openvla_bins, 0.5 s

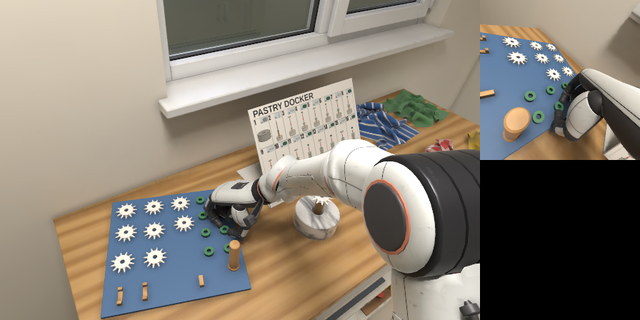R -41 197 877, -12 80 59, -78 -44 44, 8, tips 25 44 154, 26 85 156, 9 61 98, -14 57 88, -30 57 79. Base. Camera 725, 4 -76 -65

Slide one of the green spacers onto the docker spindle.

133 112 115 128 128 128 0 128 128 128 128 128 128 128 128 124 128 129 124 127 129 125 128 128 128
